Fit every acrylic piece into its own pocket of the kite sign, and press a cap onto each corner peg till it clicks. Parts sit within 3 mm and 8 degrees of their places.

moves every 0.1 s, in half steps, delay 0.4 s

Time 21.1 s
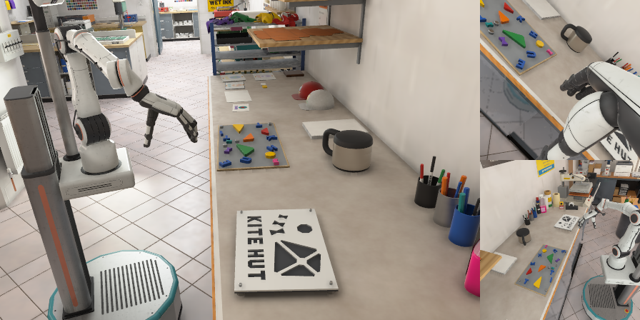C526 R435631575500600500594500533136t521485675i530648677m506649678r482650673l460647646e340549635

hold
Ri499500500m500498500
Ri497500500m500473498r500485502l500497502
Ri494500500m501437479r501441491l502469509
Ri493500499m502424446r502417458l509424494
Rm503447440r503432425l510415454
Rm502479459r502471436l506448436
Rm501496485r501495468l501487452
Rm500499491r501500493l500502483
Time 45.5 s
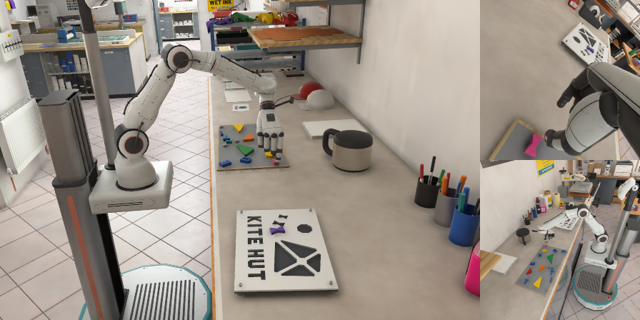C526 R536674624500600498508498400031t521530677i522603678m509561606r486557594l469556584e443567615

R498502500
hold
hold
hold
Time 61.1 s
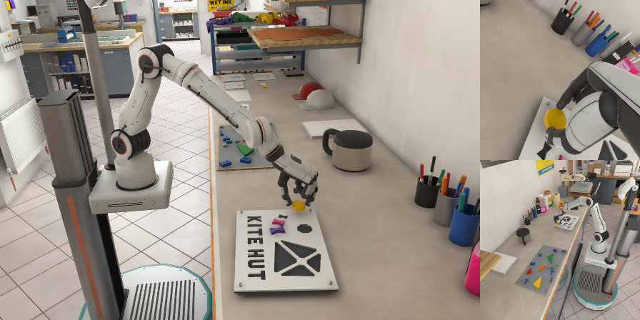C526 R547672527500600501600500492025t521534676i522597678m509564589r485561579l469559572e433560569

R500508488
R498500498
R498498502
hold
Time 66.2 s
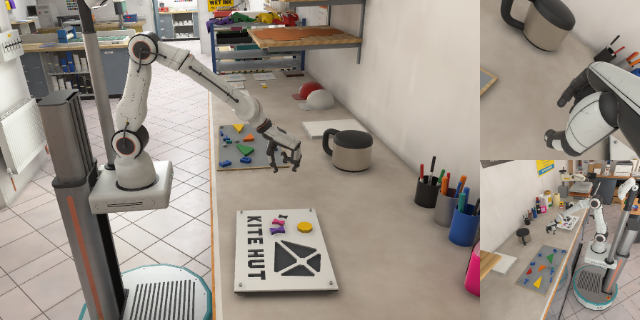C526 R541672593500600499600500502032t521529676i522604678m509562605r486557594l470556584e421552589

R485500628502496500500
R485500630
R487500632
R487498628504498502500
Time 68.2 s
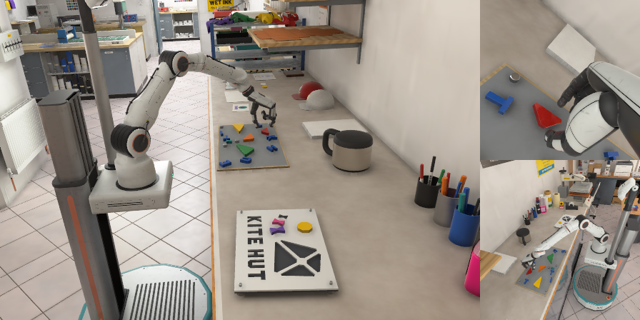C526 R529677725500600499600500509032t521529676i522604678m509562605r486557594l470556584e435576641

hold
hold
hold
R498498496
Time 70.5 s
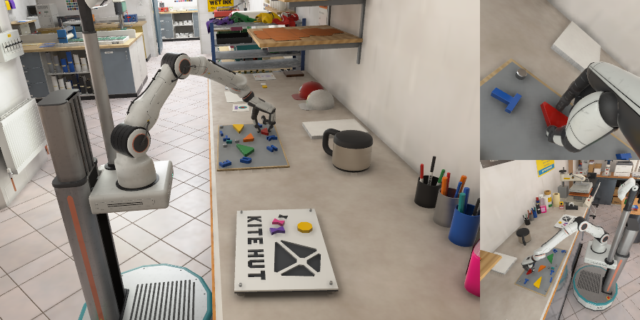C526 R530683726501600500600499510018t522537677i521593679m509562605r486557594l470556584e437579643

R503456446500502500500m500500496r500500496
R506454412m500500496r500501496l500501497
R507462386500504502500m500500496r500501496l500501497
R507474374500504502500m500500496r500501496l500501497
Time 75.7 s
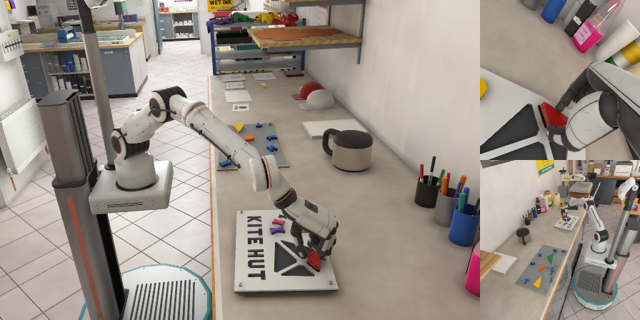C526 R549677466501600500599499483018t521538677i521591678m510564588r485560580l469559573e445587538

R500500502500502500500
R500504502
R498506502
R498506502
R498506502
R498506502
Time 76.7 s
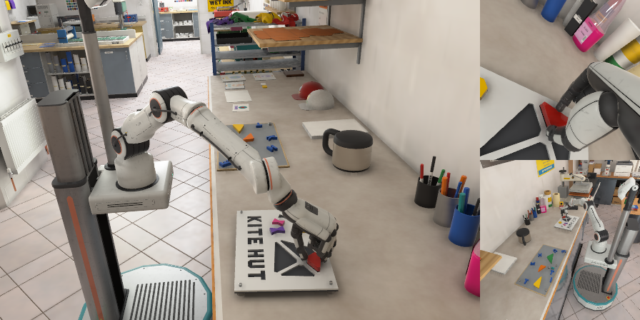C526 R549679466500600500598499483018t521538677i521591678m510564588r485560580l469559573e446587538

R498498502t500507498i501494498
Rt500502500i500498500
R498496502t500499500i500501500
R498492502t500498500i500501500
Rt500498500i500502500
Rt500498500i500502500
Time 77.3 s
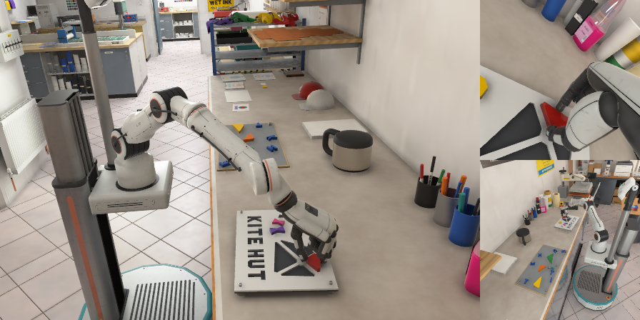C526 R549680466501600500598499483018t521538677i521592678m510564588r485560580l469559573e446587538

Rt500494500i500508500m500500503r500498505l500500503
Rt500496500m499498510l501497507
Rm499500510r501496506l502495506
Rm499500509r500499508l501498506
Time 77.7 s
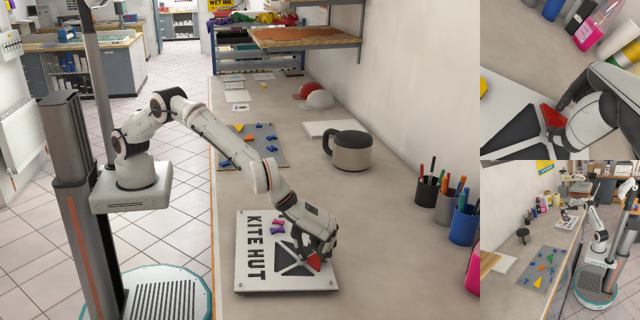C526 R549679466501600500598499483021t521536677i521593678m510564588r485560580l469559573e446587538

R496494504t500499500i500501500m500501505l500501504
R496484514t500493500i500506500r500501505l500501504
R497474532m500500503r500500503
R496470568500496500500
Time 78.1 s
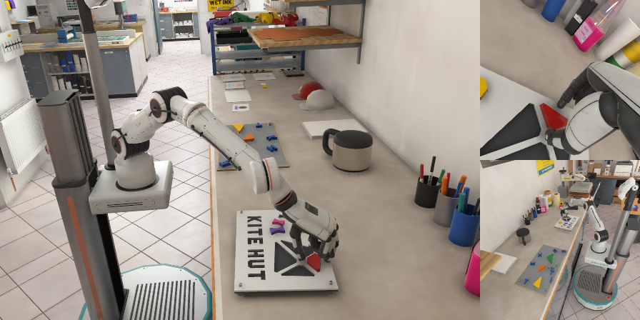C526 R549679466501600500598499483029t521532677i521601678m509563597r486557586l469556579e446587538

R492472600500494500500m500499502l501499501
R491478622500492500500m500499502
R491486632500490502500
R491494636500490502500
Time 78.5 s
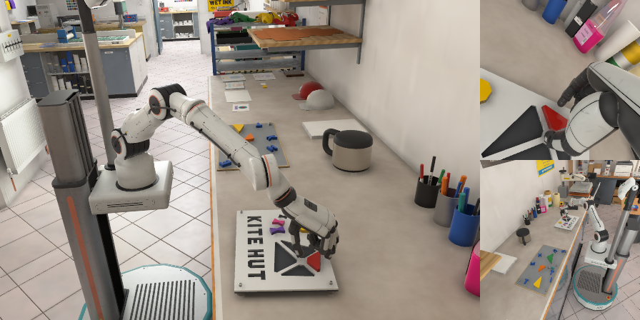C526 R549678468501600500598499483035t521528677i521606679m509563602r486557593l469556583e445584540

R491498636502490502500
R491498636502488502500
R491498636502488502500
R491498636502490502500
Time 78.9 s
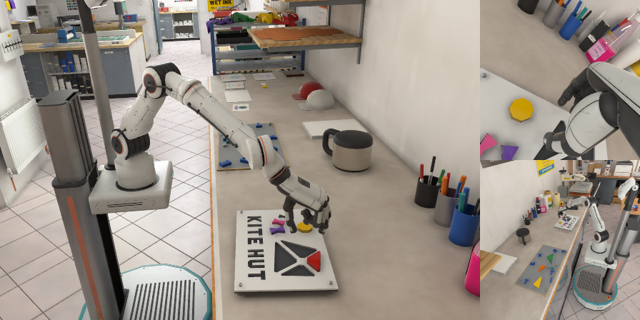C526 R548673493501600499599499488039t521525677i521608679m509562605r486557594l470555585e439570554

R491498636502490500500
R491498634502490500500
R491498634502490502500
R491498636502490502500
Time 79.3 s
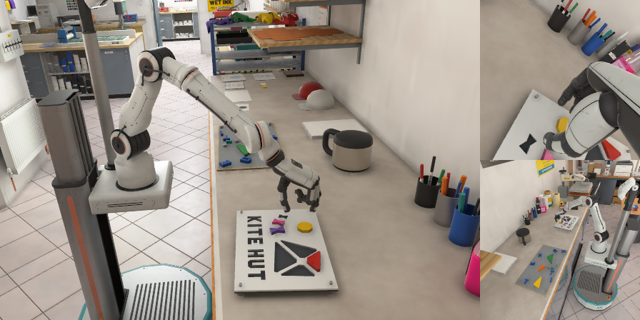C526 R546672522501600499600499496039t521525677i521608679m509562605r486557594l470555585e434561567

R491498634502490500500
R491498636504490500500
R491498634502488500500
R491498632502488500500
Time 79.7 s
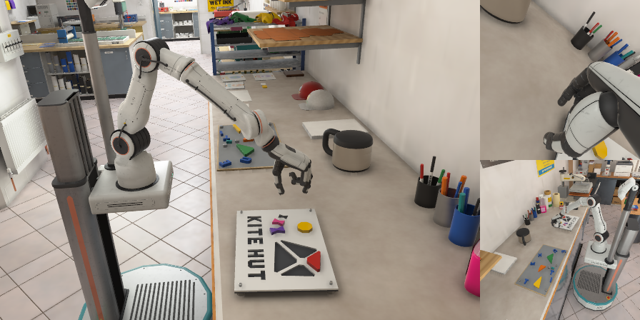C526 R544672552501600499600499503039t521525677i521608679m509562605r486557594l470555585e428556578

R491498634502490500500
R493496634502490500500
R493496634504490500500
R491498638504490500500
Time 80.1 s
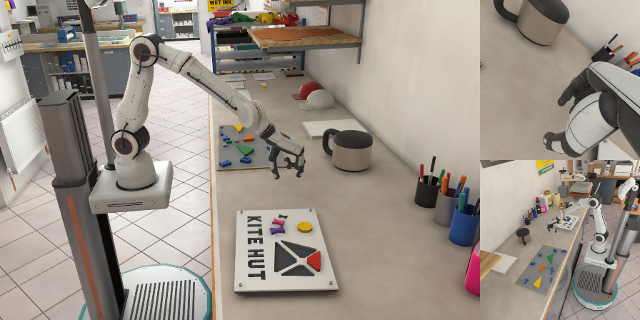C526 R543672581501600499599499510039t521525677i521608679m509562605r486557594l470555585e423553586

R491498634502490500500
R491498634502490500500
R491498638502490500500
R491498634502490500500
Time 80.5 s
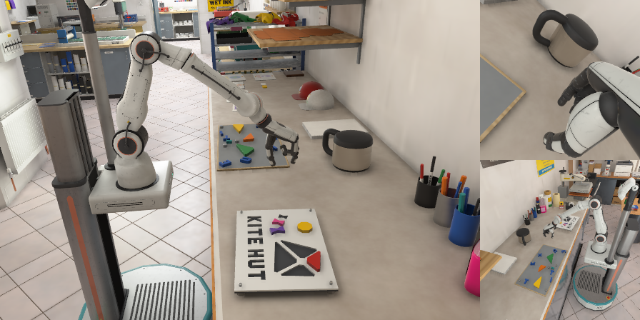C526 R541672606501600499599499517039t521525677i521608679m509562605r486557594l470555585e422553593

R489498634504490500500
R489498632504490500500
R491498632502490500500
R491500632502490500500
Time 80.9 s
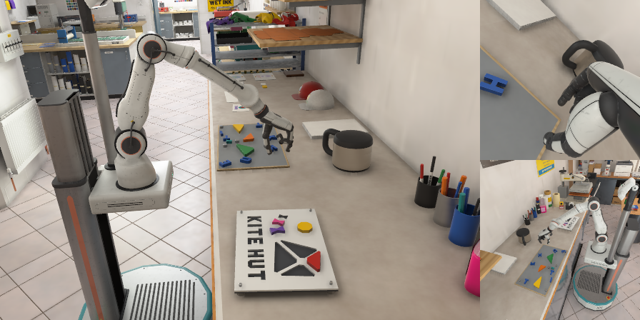C526 R540672639501600499597500525039t521525677i521608679m509562605r486557594l470555585e424554600

R491500628504490500500
R491504624504490500500
R493510612502492500500
R492516594502492498500
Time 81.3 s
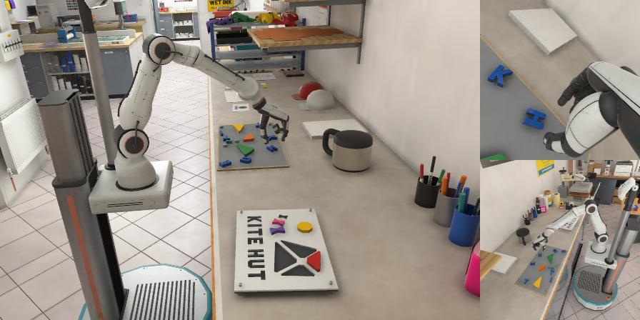C526 R538672668500600499595500532039t521525677i521608679m509562605r486557594l470555585e429557610

R494518568504494498500
R497516538
R500514516
R500506504
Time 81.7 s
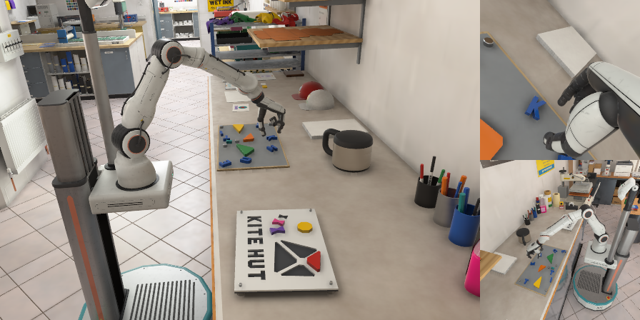C526 R536674696500600499593501538039t521525677i521608679m509562605r486557594l470555585e434564622

hold
hold
hold
hold
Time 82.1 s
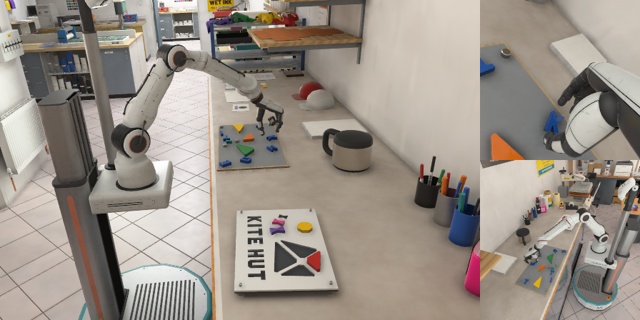C526 R536678706500600499591500540039t521525677i521608679m509562605r486557594l470555585e437568627

hold
R498498496
R500498494
R500496494
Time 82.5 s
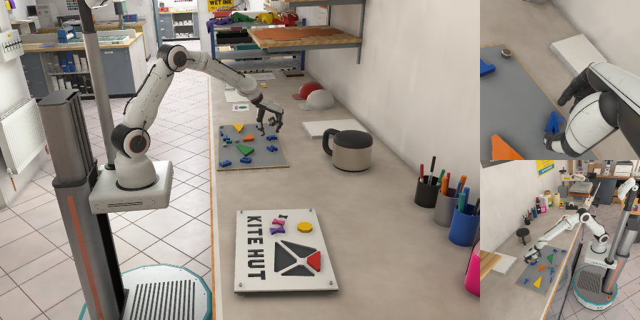C526 R536678707500600500592500540039t521525677i521608679m509562605r486557594l470555585e437568627

hold
hold
hold
R498514498t500505500i500494500
R496526498t500506500
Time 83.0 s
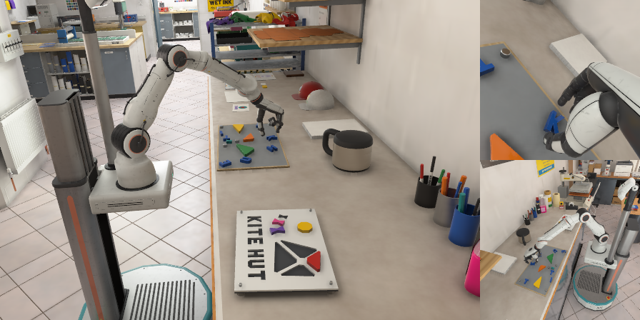C526 R536678706501600500591499540039t521525677i521608679m509562605r486557594l470555585e437568627

R496524496t500506500i500493500
R498510498t500505500i500493500
Rt500505500i500493500
R498500498t500505500i499493500
Rt501501499i500497499
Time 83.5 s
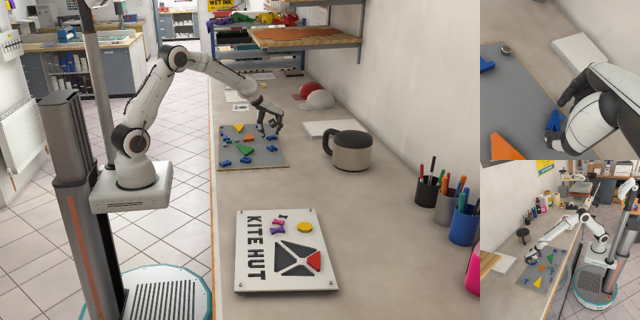C526 R536682706500600500592500540033t521528677i522604679m509562605r486557594l470555585e438569628

Rt501504499i501494498m500500499r500500499l500500499
Rt501508498i501490497m500500495r500500496l500500496
Rt501511498i501489498l501501496
Ri501490498m500500495r500500496l501501496
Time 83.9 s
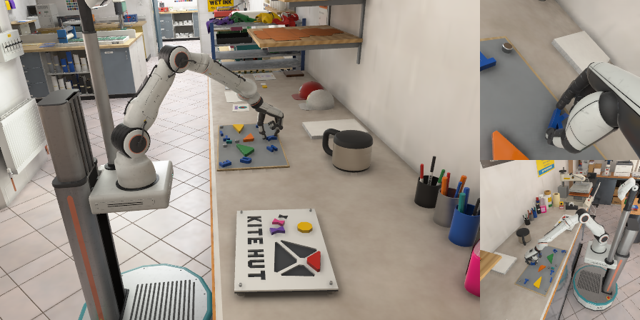C526 R536683706501600500591499540025t521533677i521598679m509562605r486557594l470555585e438569628

Rt500511498m500500496r500500496l501501496
R498494496m500500496r500500496
R498482490m500500496r500501496l500501497
R496468478m500500496r500501496l500501497
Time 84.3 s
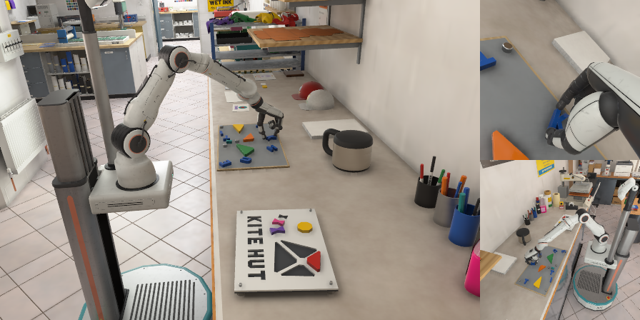C526 R536683706501600500592499540024t521533676i522595678m509562601r486557590l470556581e438569628

R491458444500502500500m500500496r500501496l500501497
R486454408500506500500m500500496r500501496l500501497
R481462382500510500500
R479476370500510502500m500501497r499502498l500501498
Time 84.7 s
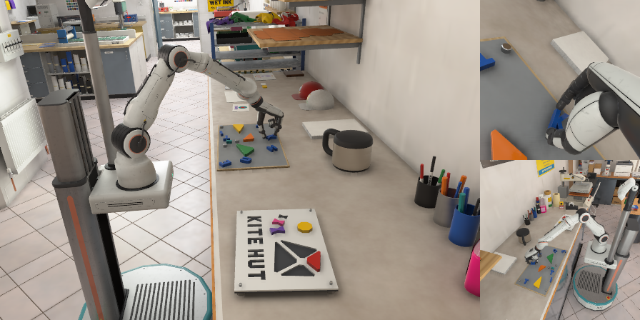C526 R536682705501600500592499540024t521533676i522596678m509562596r486557586l470557577e438568627

R479488362498510502500
R481496360498510502500
R479500360498510502500m500501499r500502499
R479500360498510502500
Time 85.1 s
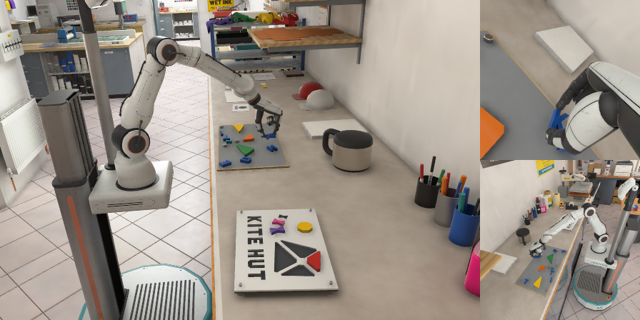C526 R533674689501600501593498537024t521533676i522596678m509562591r486558581l469559573e430560617

R479498362498510502500
R481498360496510502500
R481500358496510500500
R479500362498510500500
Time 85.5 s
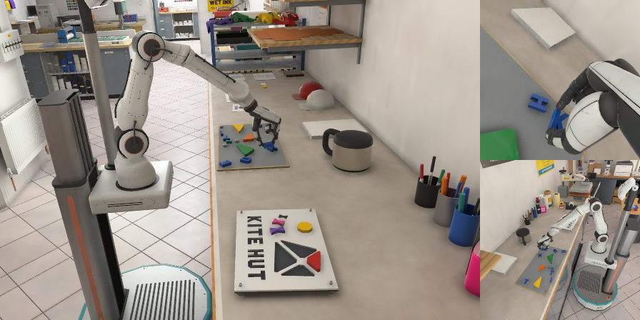C526 R528672656501600501596499529025t521533676i522595678m509564589r486560580l469559572e420553604

R479500360498510502500
R481498358496510502500
R481500358496510502500
R479502358498510502500
